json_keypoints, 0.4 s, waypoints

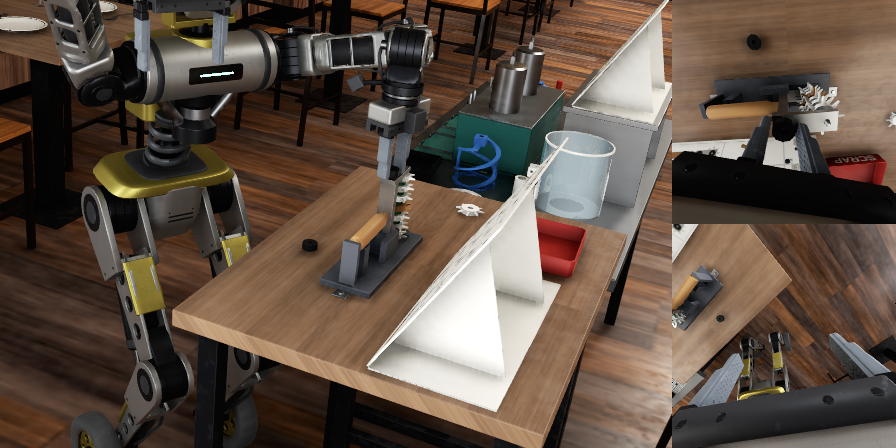R 445 -260 366, 0 0 -100, 0 -100 0, 110. L 532 99 168, 0 0 -100, -20 98 0, 33. Base. Camera 1618 -905 741, -70 58 -42, 60 80 10
{"right": {"points": [444.7, -259.8, 485.5, 444.8, -194.7, 365.6, 444.7, -324.7, 365.5]}, "left": {"points": [532.0, 99.7, 288.0, 527.0, 125.0, 167.9, 537.6, 73.4, 168.2]}, "base": [0.0, 0.0, 0.000]}

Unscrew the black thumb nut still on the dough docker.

{"right": {"points": [445.0, -259.9, 486.2, 445.1, -194.8, 366.3, 444.9, -324.8, 366.1]}, "left": {"points": [532.3, 99.3, 287.5, 529.1, 115.4, 167.5, 536.1, 82.4, 167.6]}, "base": [0.1, -0.1, 0.000]}
